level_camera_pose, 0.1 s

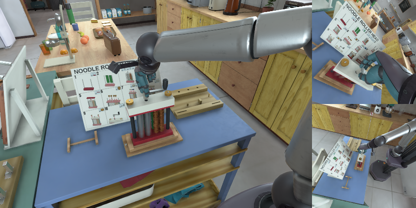R -50 378 565, 9 99 5, -34 -2 94, 17, tips 15 30 125, 25 61 126, 5 63 126, -10 41 59, -21 38 54. Base. Camera 645, -2 61 79, 100 3 0
R488594391509599505466498594017t500500500i500500500m500500500r500500500l500500500 B500500500

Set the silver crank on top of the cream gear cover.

R489591392509599505466498594025t500497500i499506500m500503500r500499503l500500503
